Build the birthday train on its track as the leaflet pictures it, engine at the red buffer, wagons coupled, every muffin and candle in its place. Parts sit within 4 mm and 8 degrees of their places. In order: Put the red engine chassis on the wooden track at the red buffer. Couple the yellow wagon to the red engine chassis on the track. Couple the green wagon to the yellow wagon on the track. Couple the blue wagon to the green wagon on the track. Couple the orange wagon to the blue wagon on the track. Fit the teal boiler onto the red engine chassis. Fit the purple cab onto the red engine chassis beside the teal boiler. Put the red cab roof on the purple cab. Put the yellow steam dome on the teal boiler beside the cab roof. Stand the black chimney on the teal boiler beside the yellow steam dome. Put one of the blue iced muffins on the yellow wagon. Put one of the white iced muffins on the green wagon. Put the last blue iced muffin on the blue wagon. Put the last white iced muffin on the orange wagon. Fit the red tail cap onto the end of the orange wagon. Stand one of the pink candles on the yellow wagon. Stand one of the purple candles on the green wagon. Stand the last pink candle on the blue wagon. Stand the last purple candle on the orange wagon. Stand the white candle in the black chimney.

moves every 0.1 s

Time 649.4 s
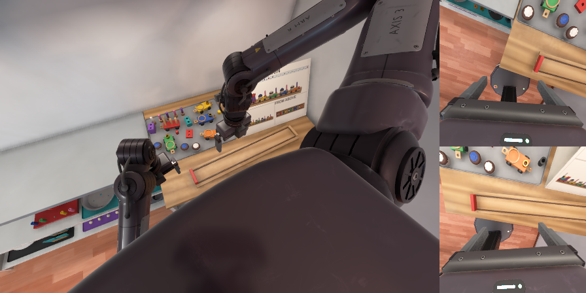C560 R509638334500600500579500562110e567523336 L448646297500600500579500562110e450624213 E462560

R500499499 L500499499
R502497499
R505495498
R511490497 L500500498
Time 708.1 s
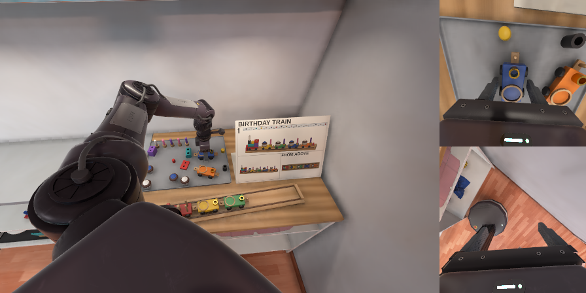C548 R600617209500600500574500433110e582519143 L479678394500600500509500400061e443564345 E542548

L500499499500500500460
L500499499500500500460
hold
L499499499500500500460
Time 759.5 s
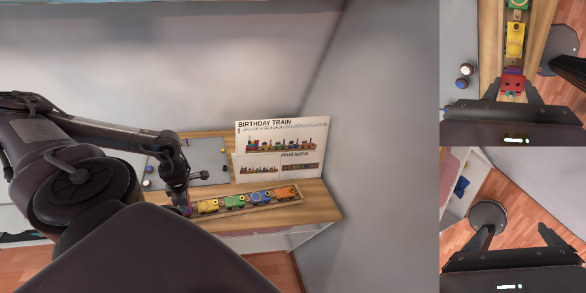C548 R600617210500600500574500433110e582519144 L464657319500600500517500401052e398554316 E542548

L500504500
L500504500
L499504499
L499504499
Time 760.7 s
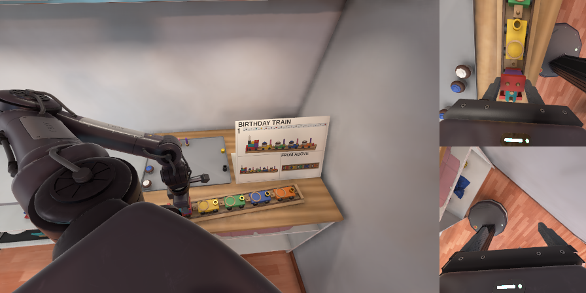C548 R600617210500600500574500433110e582519144 L464662319500600500517500401052e400555319 E542548

hold
L500499499500500500513
hold
hold
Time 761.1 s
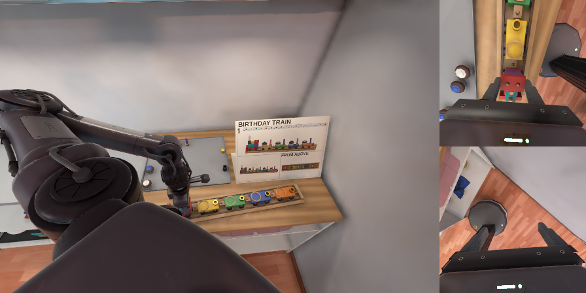C548 R600617210500600500574500433110e582519144 L465662319500600500517500401052e400555319 E542548

hold
hold
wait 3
L499493499
L499487499
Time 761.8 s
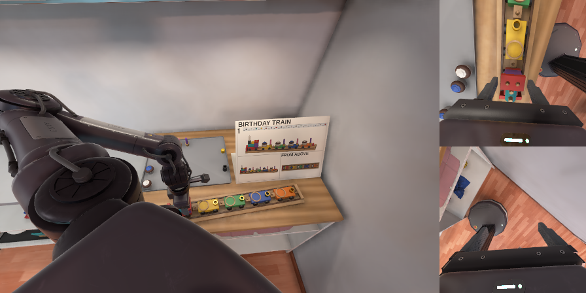C548 R600617210500600500574500433110e582519144 L464662319500600500517500401065e400555318 E542548

L500487500
L501491503501500500476
L505495511501500499500
L509498522500500498500
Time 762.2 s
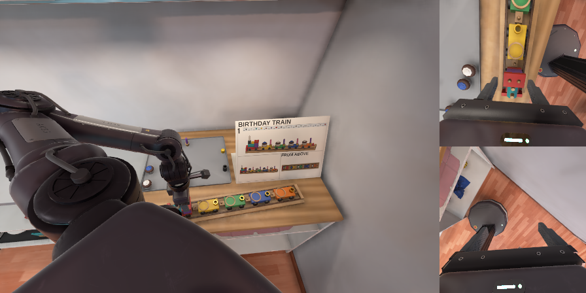C548 R600617210500600500574500433110e583519144 L466657322501600501517500401061e399555318 E542548

L515500536500500496500
L521500547501500495500
L524499554501500494500
L526499558501500493500
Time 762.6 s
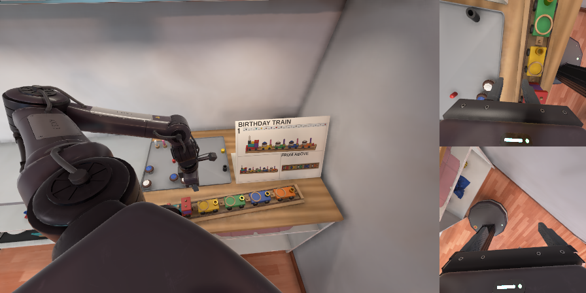C548 R600617210500600500574500433110e582519144 L474657341508600501517499401041e404556324 E542548

L527499560502500493500
L526499560502500493500
L526501560502500493500
L526504559502500494500
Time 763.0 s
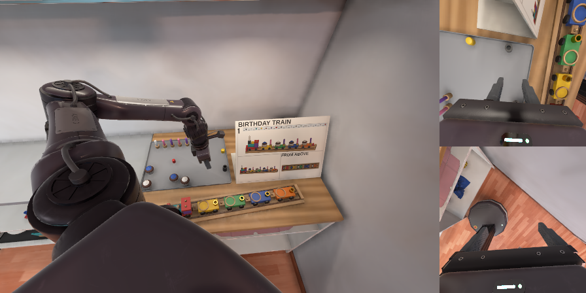C548 R600617210500600500574500433110e582519143 L486657368518598503516500401041e415557333 E542548

L526513559502500494500
L526521558502500493500e543510522
L522528550502500494500
L518528542502500495500
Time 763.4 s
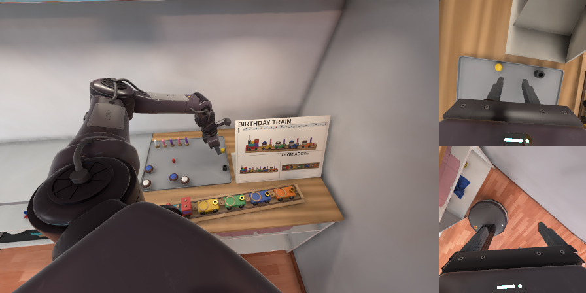C548 R600616209500600500574500433110e582519143 L497665393527596504516500401041e433562342 E542548

L511523528
L506514516501500498500
L502506506
L500501501
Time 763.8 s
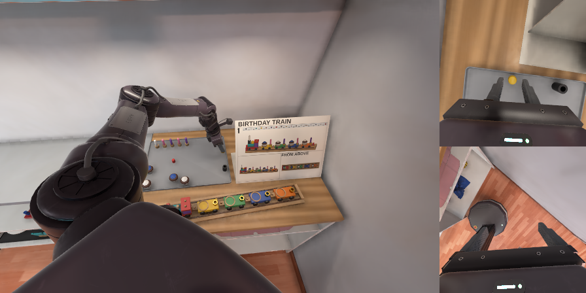C548 R600616209500600500574500433110e581518143 L501673401531595504516499401041e443567344 E542548

hold
hold
L500502499
L500505499
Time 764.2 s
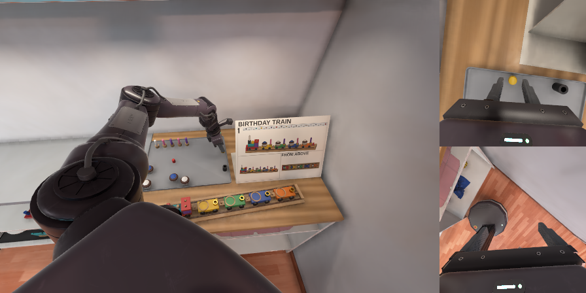C548 R600616209500600500574500433110e581518143 L501673402531595505516500401041e443567344 E542548

L500510499
L500513499
L500510499
L499506499
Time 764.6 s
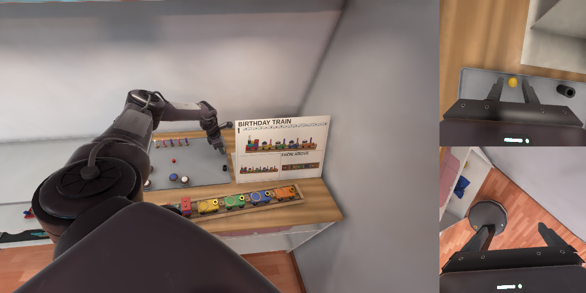C548 R600616209500600500574500433110e581518143 L501678402531595505516500401041e446570344 E542548

hold
L500500499
L500499499501500500460
hold
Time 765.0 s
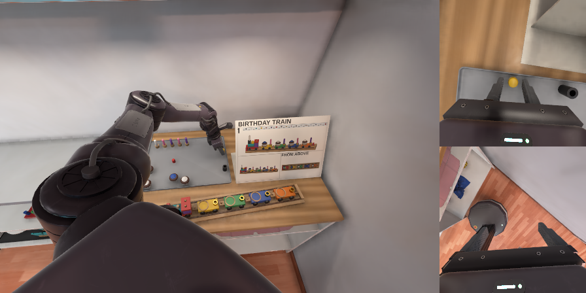C548 R600616209500600500574500433110e581518143 L501679402531595505516500401041e446570344 E542548

hold
hold
hold
hold
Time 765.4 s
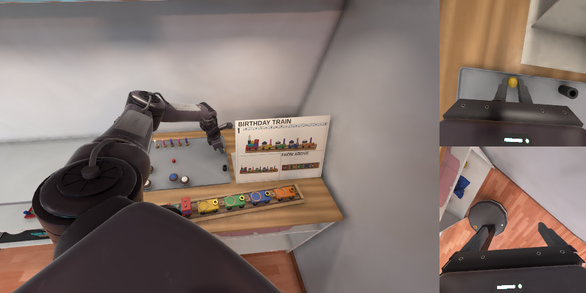C548 R600616209500600500574500433110e581518143 L501679402531595505516501401021e446570344 E542548

hold
hold
L500493499
L499485499
L497472495
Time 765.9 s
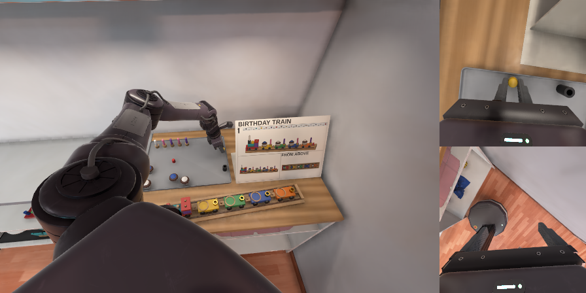C548 R600616209500600500574500433110e581518143 L501676402531595506516501401020e444569344 E542548

L493462488
L487457477
L482458466499500500500
L476468455
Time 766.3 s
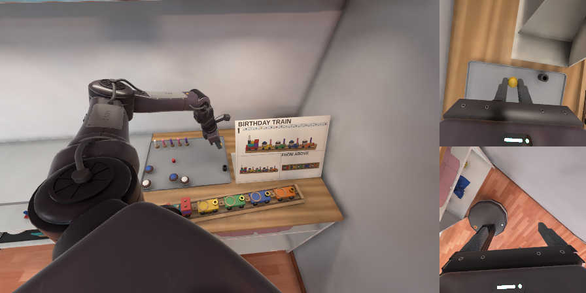C548 R600616209500600500574500433110e581518143 L496659393530595506516501401020e427560340 E542548

L472480448
L471491444
L471498443
L470500443
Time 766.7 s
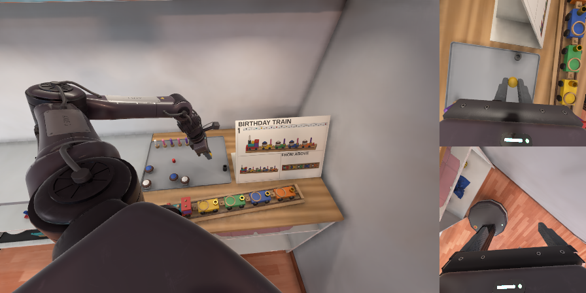C548 R600616209500600500574500433110e582519143 L484653370530595506516501401020e407556327 E542548

Re502501501 L469500443e465494461
L470500442
L471500443
L469500443
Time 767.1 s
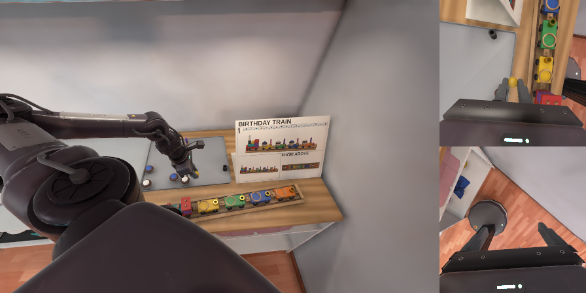C548 R600617210500600500574500433110e582519143 L471654345530595506516501401020e393552307 E542548

L471499445e479487448
L474500450
L478501458
L484505469
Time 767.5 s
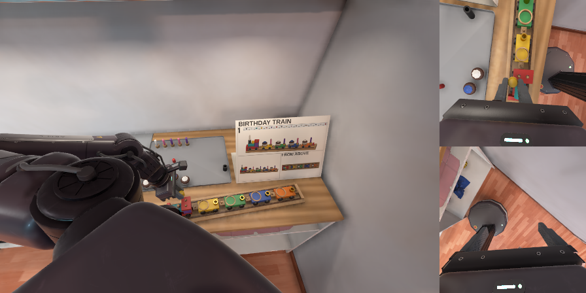C548 R600616210500600500574500433110e582519144 L461653325530595506516501401020e386545287 E542548

L490509480
L494511491e499501496
L497510497
hold
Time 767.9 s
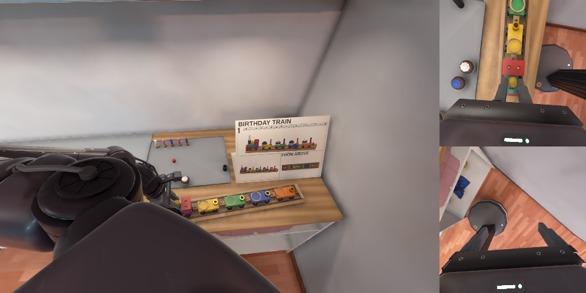C548 R600617210500600500574500433110e582519144 L456658318530595505516500401020e385544284 E542548

L500501500
hold
hold
hold
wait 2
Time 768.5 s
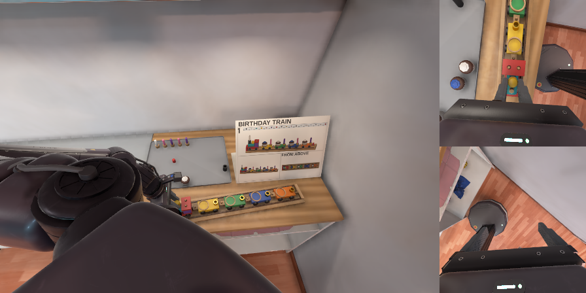C548 R600617210500600500574500433110e583519144 L457658318530595505516500401020e386545284 E542548

L499501499
L499503499
L500504499
L500504500
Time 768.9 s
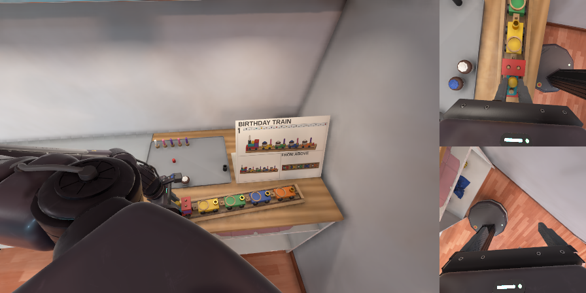C548 R600617210500600500574500433110e583519144 L457660318530595505516500401020e386545285 E542548

L500504500
L499504500
L499504499
L500504499
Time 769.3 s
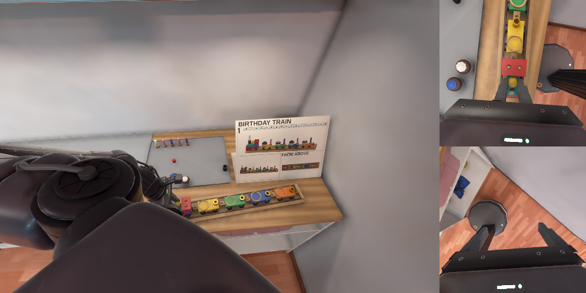C548 R600617210500600500574500433110e583519144 L457662318530595505516500401020e386546287 E542548

L500504499
L499504499
L499503499
hold
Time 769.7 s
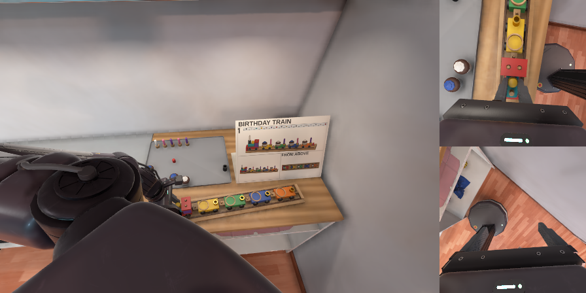C548 R600617210500600500574500433110e582519144 L457663318530595505516500401020e386546288 E542548

hold
hold
L500499500500500500514
hold
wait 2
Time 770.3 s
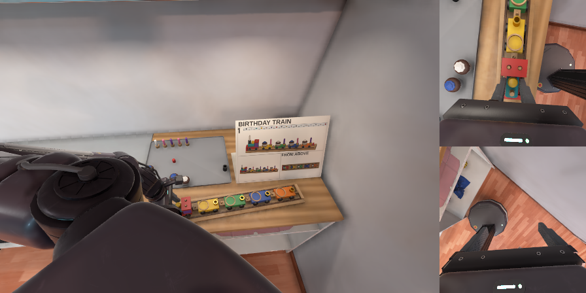C548 R600617210500600500574500433110e582519144 L457663318530595505516500401034e386546289 E542548

hold
hold
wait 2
L499493499
L499486499
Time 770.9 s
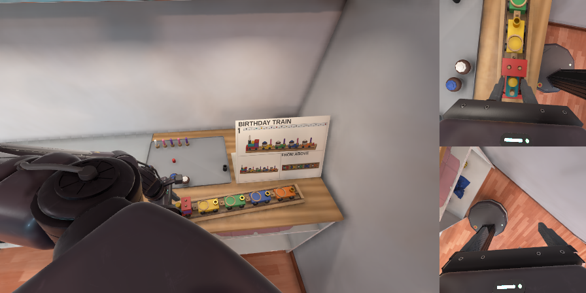C548 R600617210500600500574500433110e583519144 L457662318530595505516500401034e386546287 E542548

L500482499e498494486
L502481501500500500507e498497487
L509487509
L517496518
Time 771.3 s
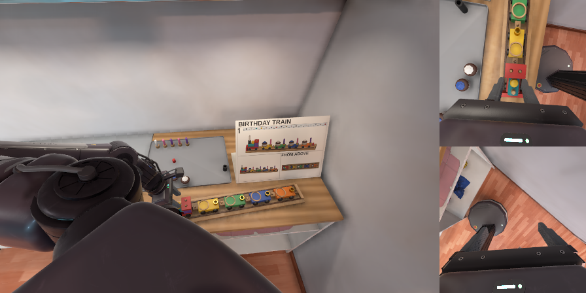C548 R600617210500600500574500433110e583519144 L458655320530595505516500401038e386545285 E542548

L526500530
L533500539
L539500545e521519555
L543500548
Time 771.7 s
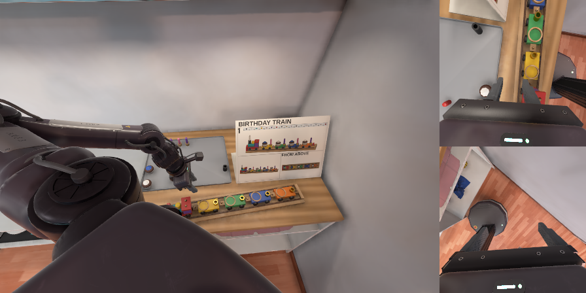C548 R600617210500600500574500433110e583519144 L472655336530595505516500401041e392552306 E542548

L543500548
L543503547
L542512547
L540520545
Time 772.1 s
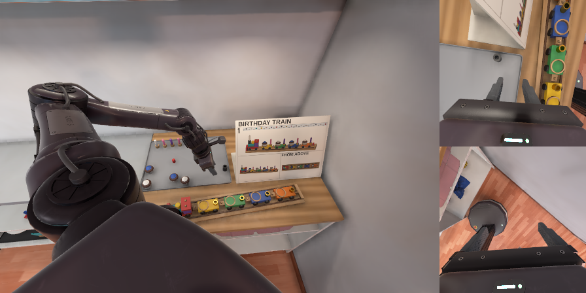C548 R600616210500600500574500433110e582519143 L493659360530595504516499401041e409557329 E542548

L534526538e546508533
L527529530
L516523520
L507515509
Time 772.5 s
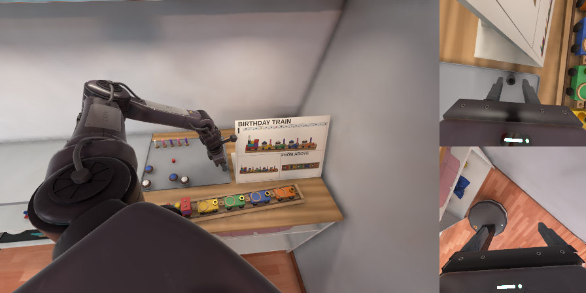C548 R600617209500600500574500433110e581519143 L504670371530595504516499401041e427561340 E542548

L501506503
hold
hold
hold
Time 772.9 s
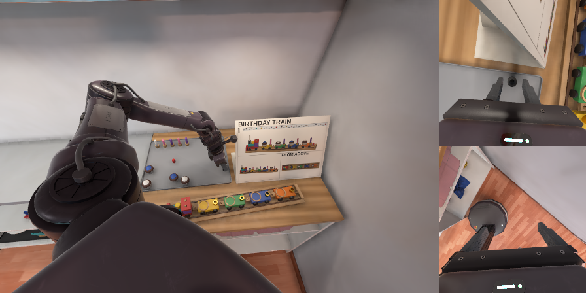C548 R600616209500600500574500433110e582519143 L504671372530595505516500401041e428562340 E542548

L500502500
L499505500
L499510499
L499513499
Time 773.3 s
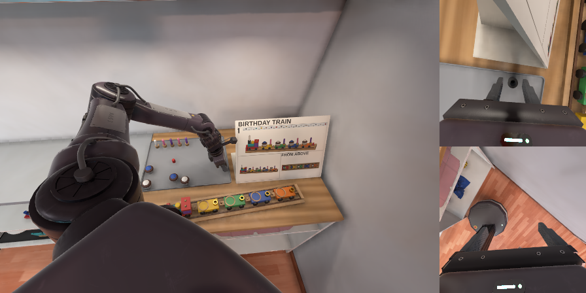C548 R600617209500600500574500433110e582519143 L504674372530595505516500401041e429563341 E542548

L499511499
L499507500
hold
hold
